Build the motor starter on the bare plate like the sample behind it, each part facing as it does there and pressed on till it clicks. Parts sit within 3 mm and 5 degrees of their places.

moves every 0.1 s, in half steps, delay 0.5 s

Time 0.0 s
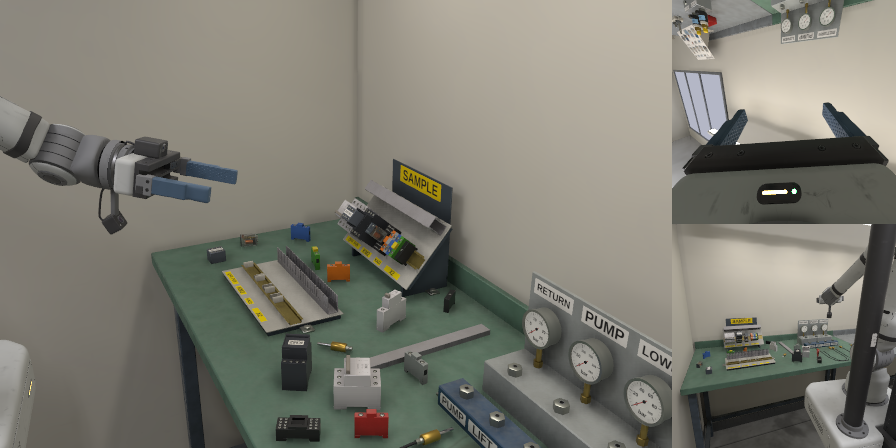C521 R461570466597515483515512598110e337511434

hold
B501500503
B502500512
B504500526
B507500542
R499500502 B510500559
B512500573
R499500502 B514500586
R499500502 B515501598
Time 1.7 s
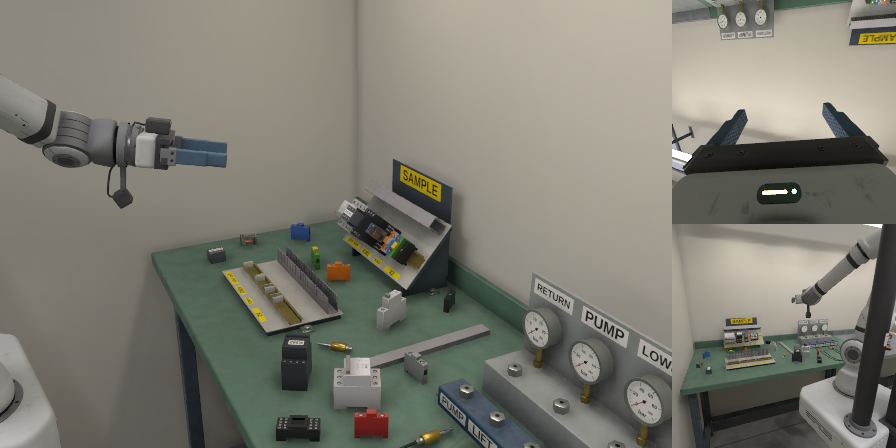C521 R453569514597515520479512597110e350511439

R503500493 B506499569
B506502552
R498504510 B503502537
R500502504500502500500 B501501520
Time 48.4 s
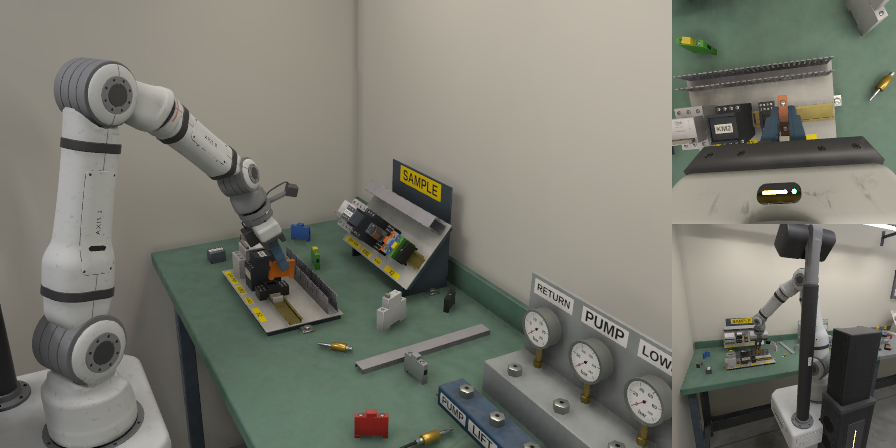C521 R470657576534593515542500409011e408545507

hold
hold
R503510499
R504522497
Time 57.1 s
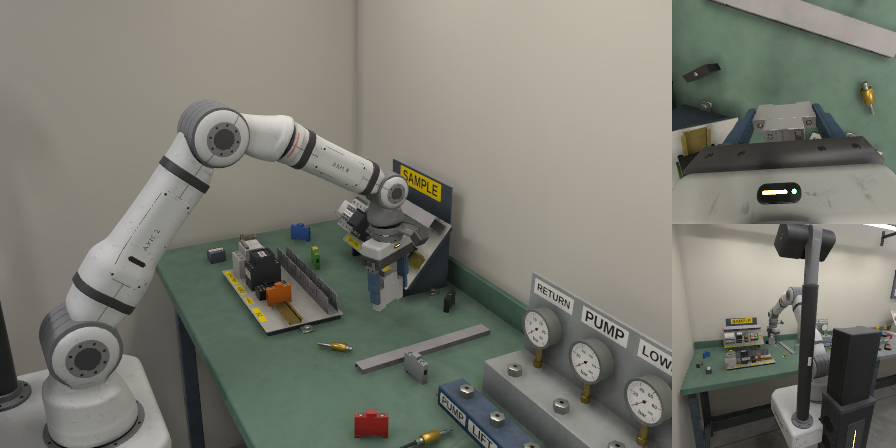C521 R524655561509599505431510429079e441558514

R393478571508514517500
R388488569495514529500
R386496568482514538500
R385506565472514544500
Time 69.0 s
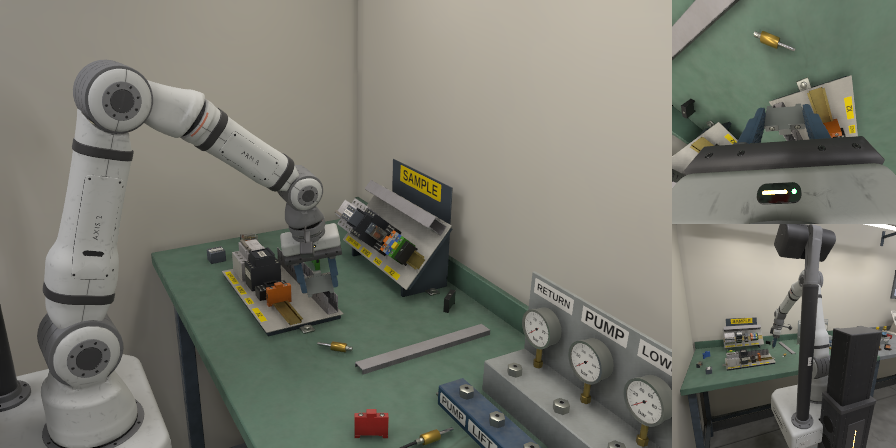C521 R486654556504598519402508482053e419546502

R496518505
R499508502
hold
hold
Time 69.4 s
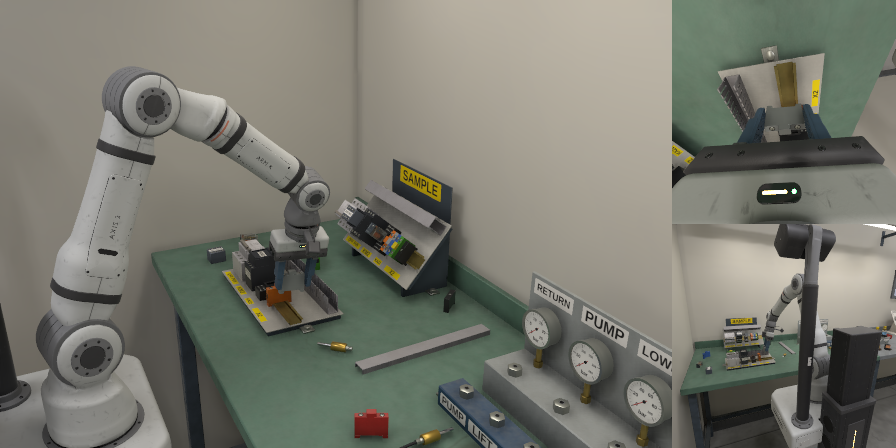C521 R473660567480596517410488459053e425549510

R500500500
hold
hold
R494504508502498501500
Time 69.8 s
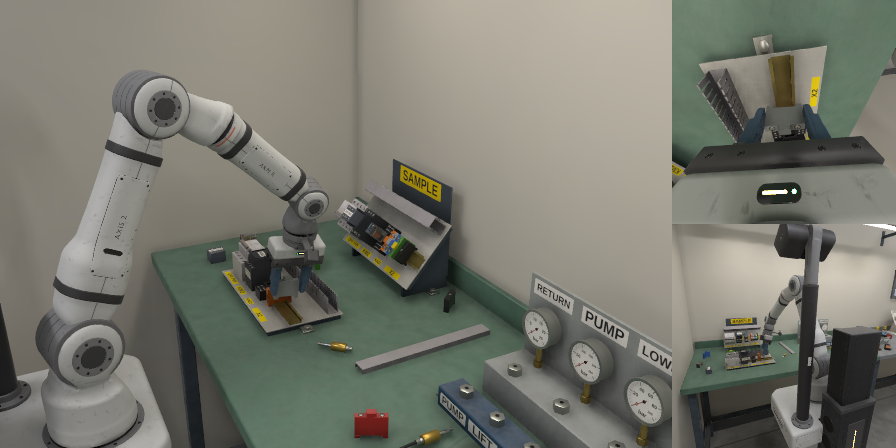C521 R472663568478596518410487458053e426550511

R489508515
R491514515
R496516509
R498516504
R497516501
R497512501
R497508501
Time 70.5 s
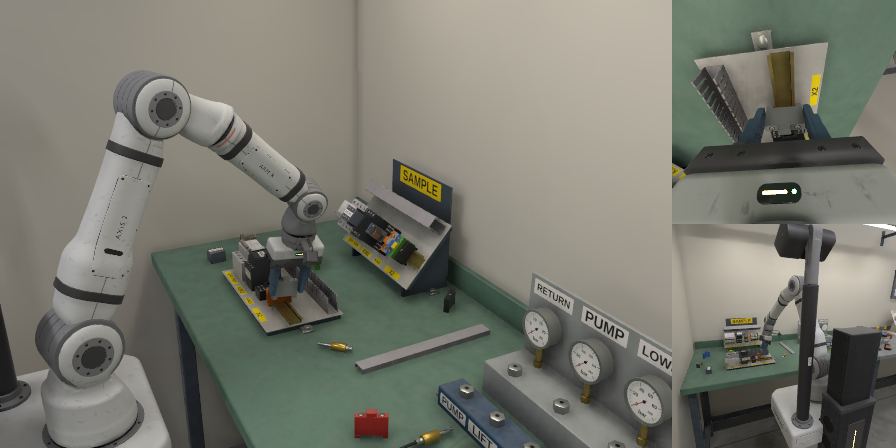C521 R471664570478596518410487457053e427551513

R495504497
R491502496501500498500
R495500497503500493500
R493500497505500489500
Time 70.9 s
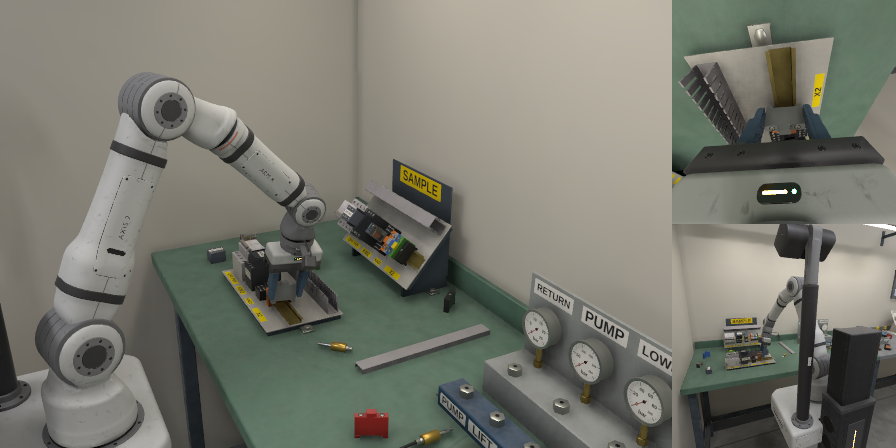C521 R470668571478596518410487458053e428552514

R493500497506500487500
R495500496506500487500
R496502498503500493500
R498502499
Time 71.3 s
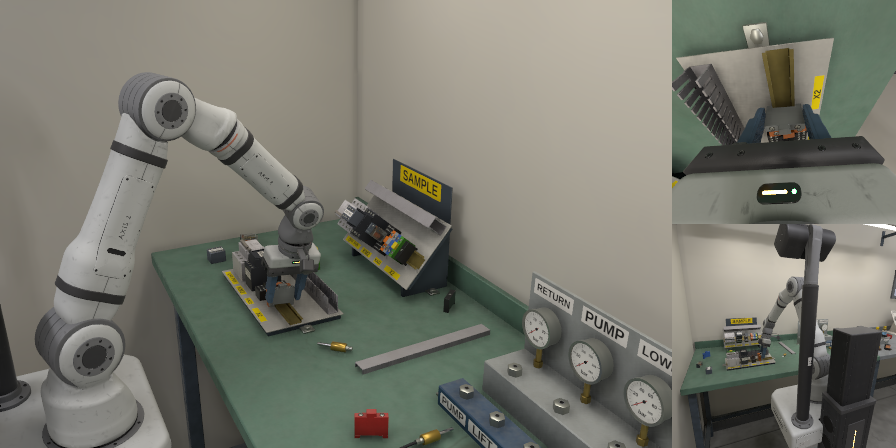C521 R469669571479596519410489458053e427551513

hold
hold
R499510502
R499518502500500500500
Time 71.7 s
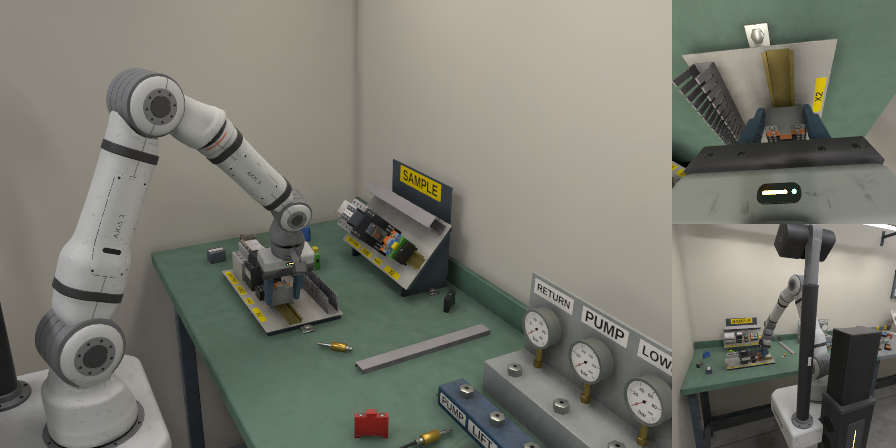C521 R469669570489597524409500458053e423549511

R498526504
R498532504
hold
R496528503499500497500
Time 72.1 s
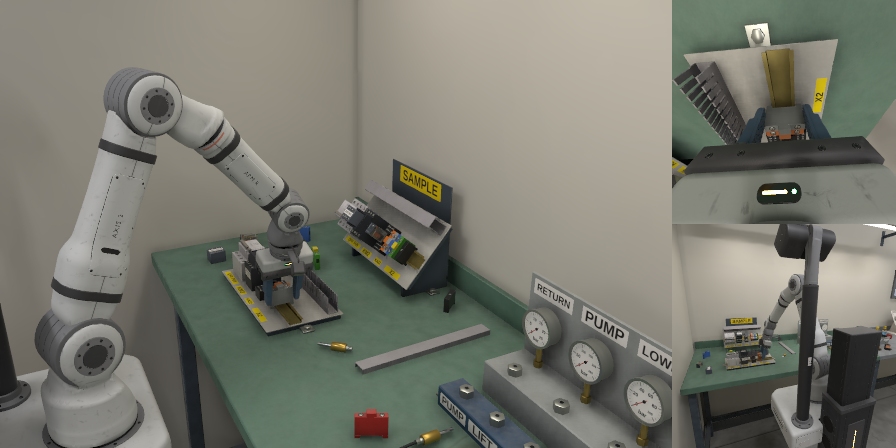C521 R469669570489597524410500457053e424549511

R496520503
R497508501
R497502501
R498496499
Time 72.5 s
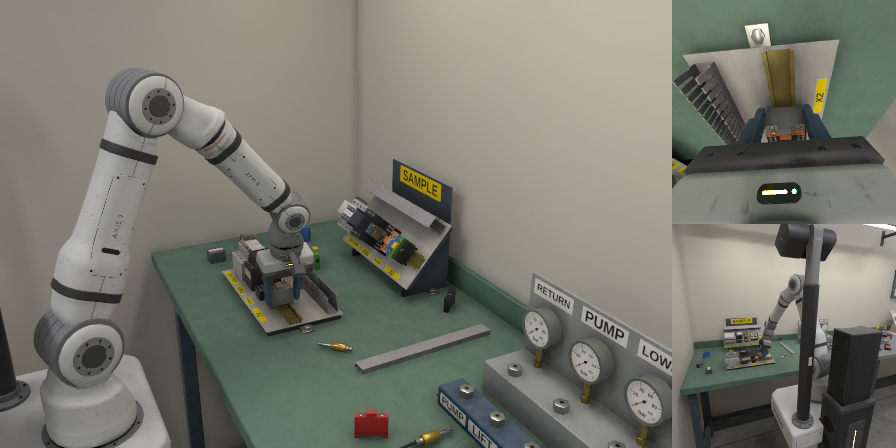C521 R469670570488596524410500457053e424549512

R498494499
hold
hold
R498494499501500498510
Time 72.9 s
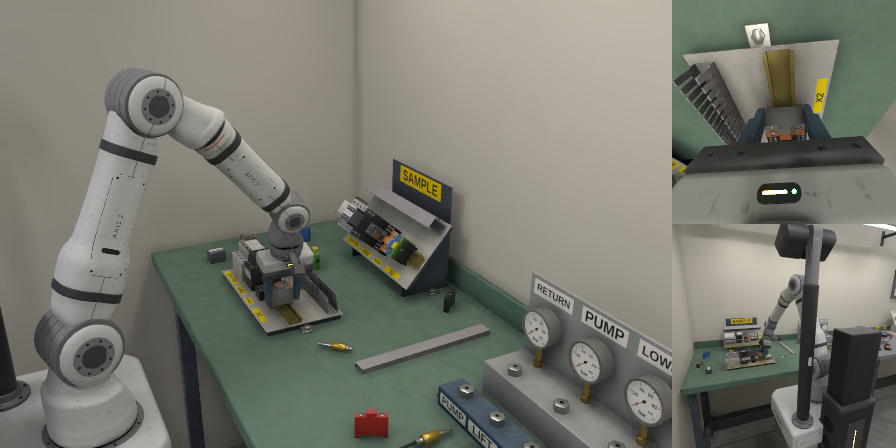C521 R469670570489596524410500457053e424549511

R498494499501500498509
hold
hold
R503492499
R505476494
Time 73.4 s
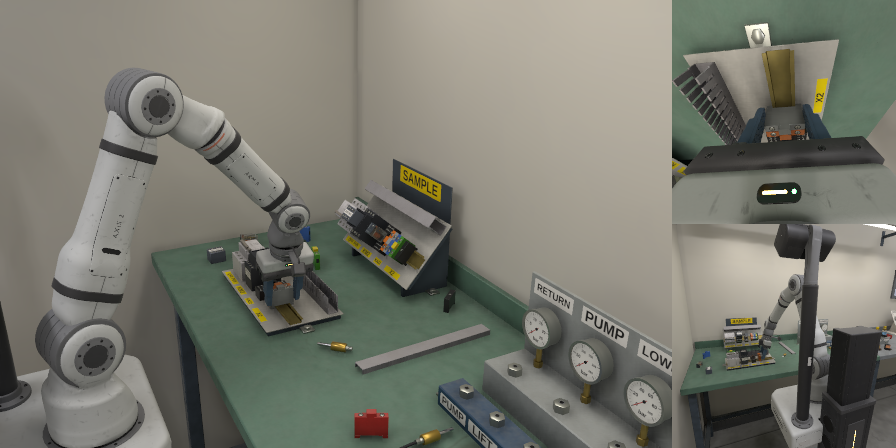C521 R469670570489596524409500458053e424549511

R505448494500496500500
R504416500502492496500
R503404526505480485518
R500414560507464470500
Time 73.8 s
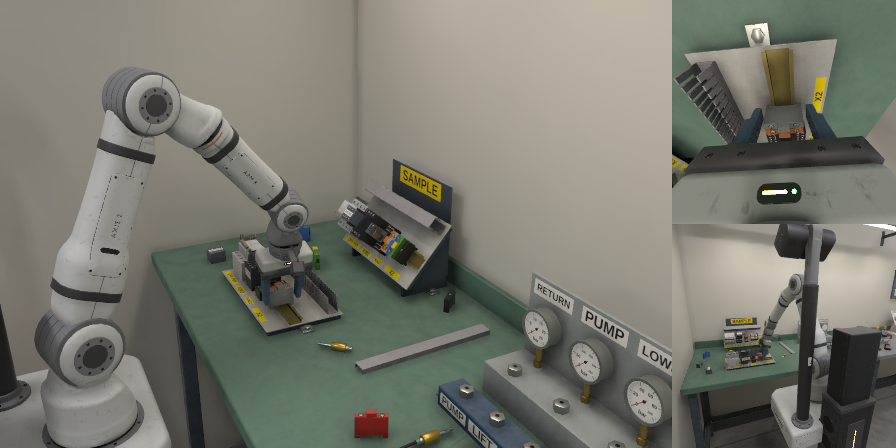C521 R469668570489596524409501457062e423549511

R501438587507452461500
R502456594506446459500
R501470591504446458500
R499478590504446460500
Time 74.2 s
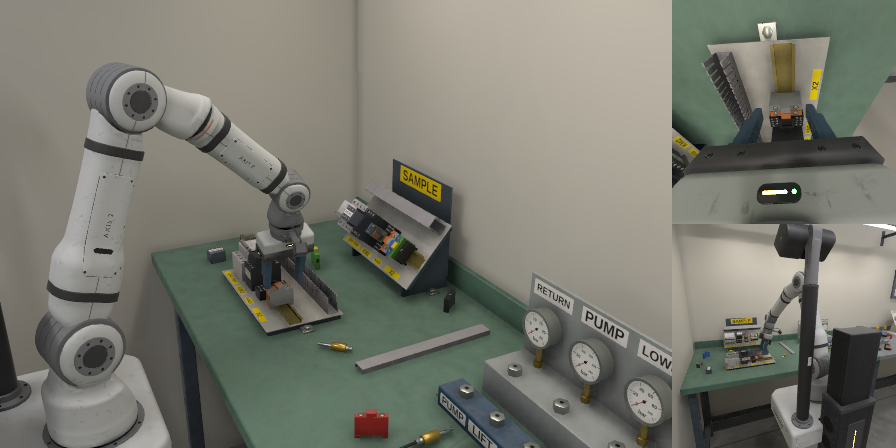C521 R470653571492596525413505451062e416545505

R499486590501444461500
R499490590499442464500
R499494590496440467500
R497498591494438471500
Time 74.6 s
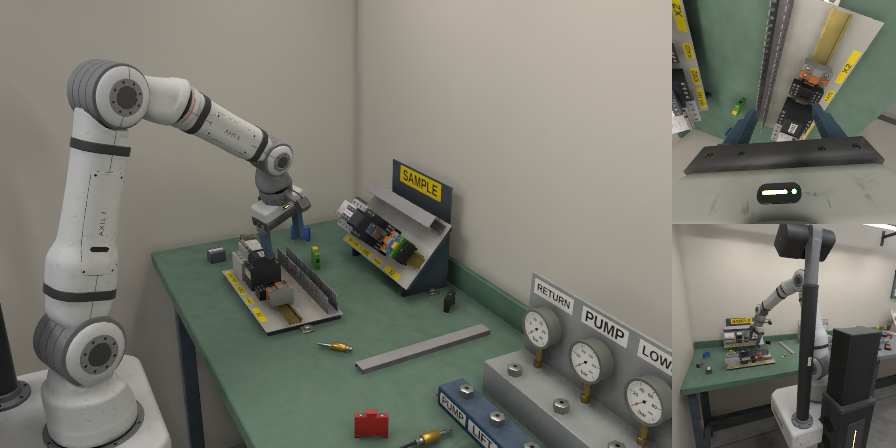C521 R470643590510595529442529424080e412545507

R497502591492438474500
R495506590491438478500
R494510592490436480500
R496516593490436480500
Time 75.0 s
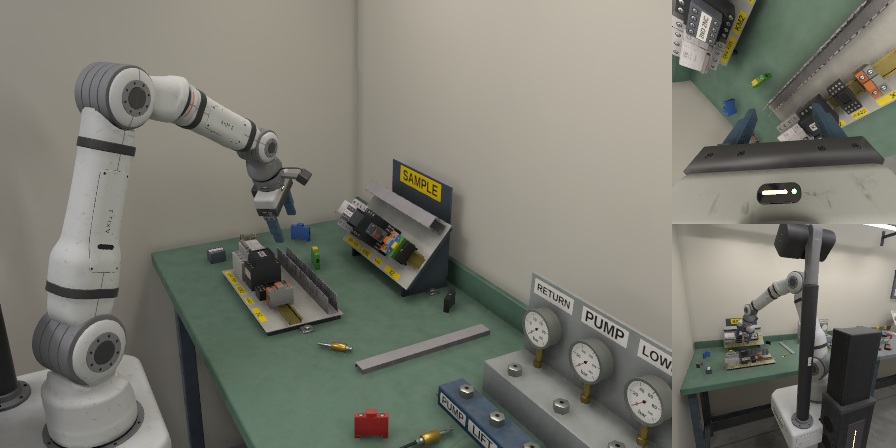C521 R470641609521591535487538409080e413548516

R498520594490436480500
R499526597490436480500
R500534599489438477500
R502546598490440473500
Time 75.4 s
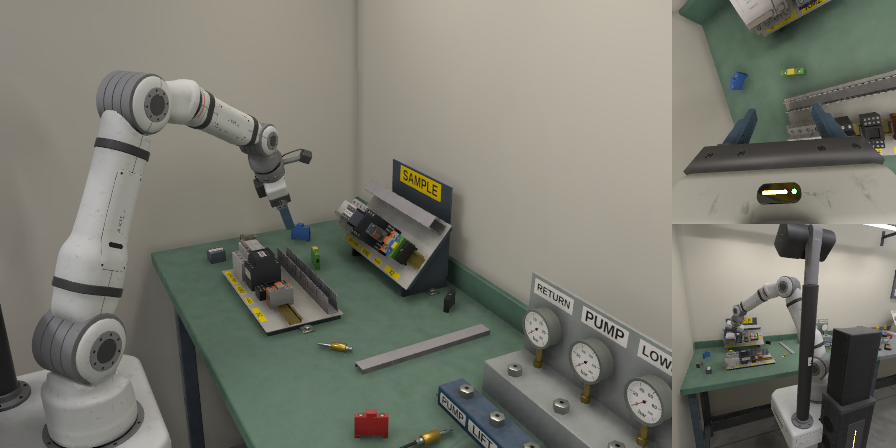C521 R469642628519590538535530411080e417554529

R505552588493448477500
R506554571496460480500
R507546550498474486500
R506534529499488493500
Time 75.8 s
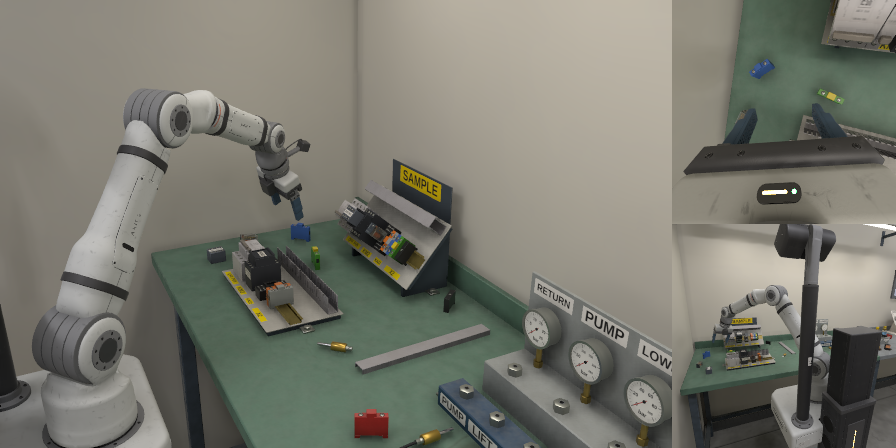C521 R469647648515591538575515435080e422566545

R504520515
R502512505
R501504503
hold
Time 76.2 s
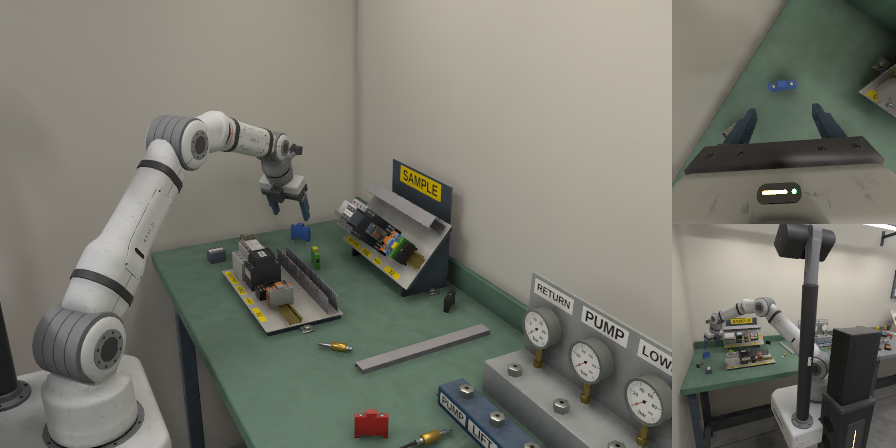C521 R470658664516591539592501461080e425580558

hold
hold
R505510504500496500500
R511524510500494500500
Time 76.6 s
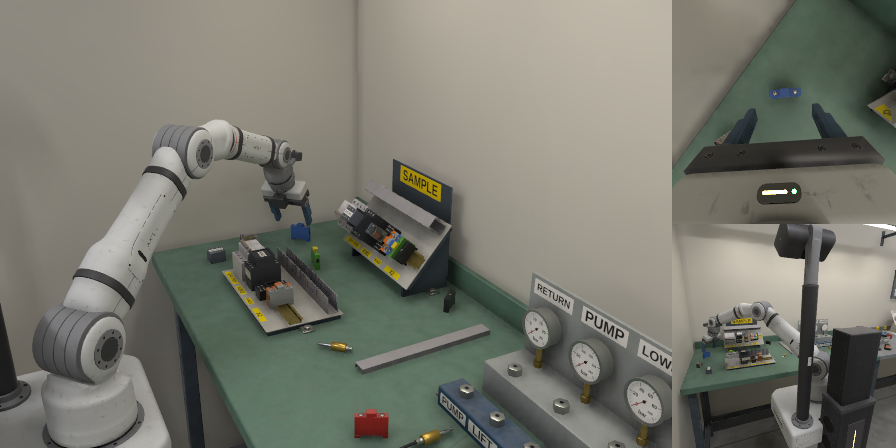C521 R471662666516591539592500462080e426583560

R515540516
R512548521
R507544519
R505534513500500500461
R503518508
R502510505
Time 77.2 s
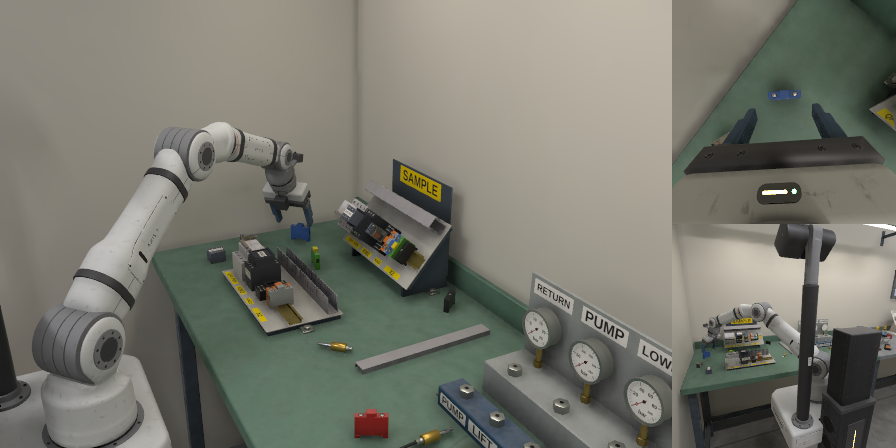C521 R472665667515591539593500464080e427587562

hold
hold
hold
hold
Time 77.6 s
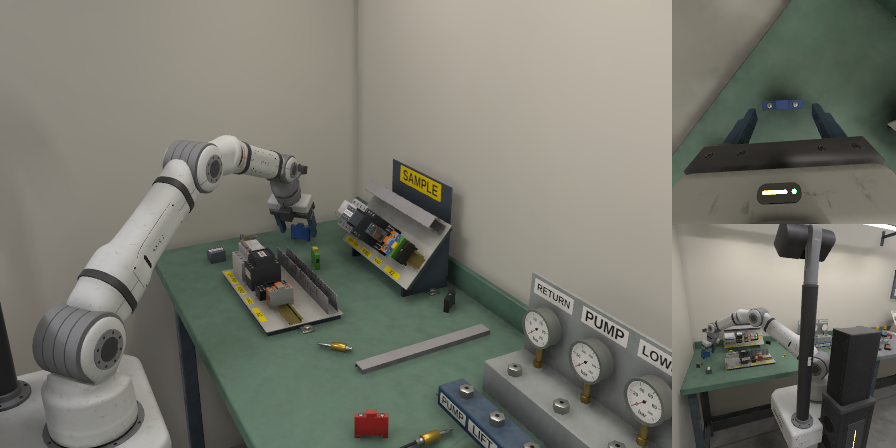C521 R474673671515591539593500464077e429593566

R499480497
R500456491500498500500
R500426471501492498500
R500410449499486497500
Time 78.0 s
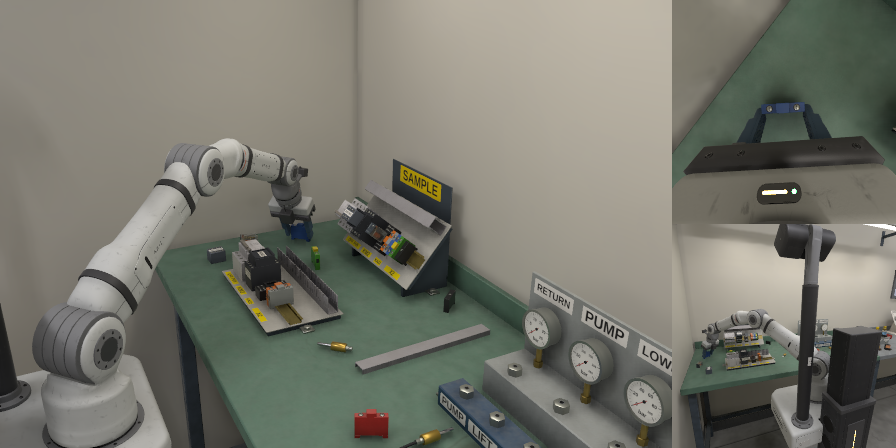C521 R474674671515591539593500464053e429594566

R501408423498482495500
R501422405497480492500
R503440391496480485500
R506452384496480480500
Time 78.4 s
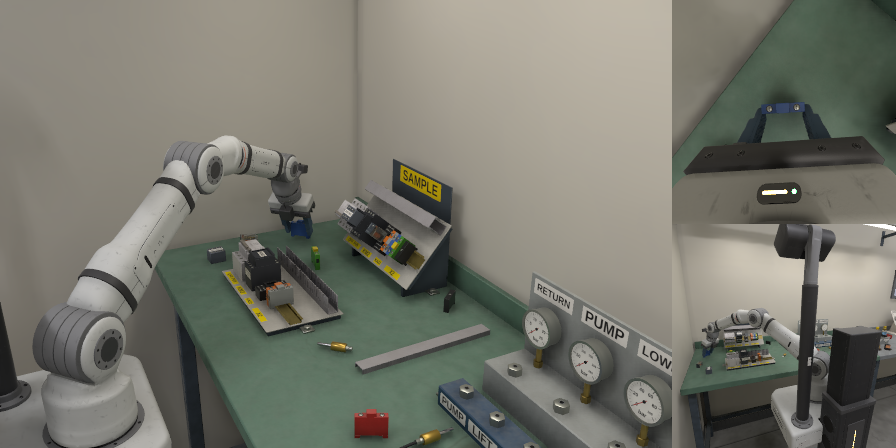C521 R474668670515591540594500465052e428588563

R505464381492478479500
R505472376490478480500
R503482376486476482500
R503488373486476487500
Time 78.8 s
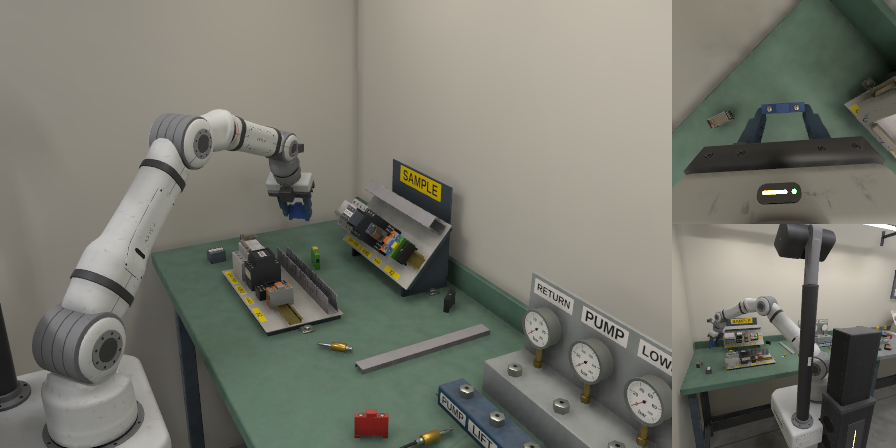C521 R474651653514590541597495478052e425569547

R503494373487474498500
R500500374489472510500
R495506374490470522500
R493512375493468530500
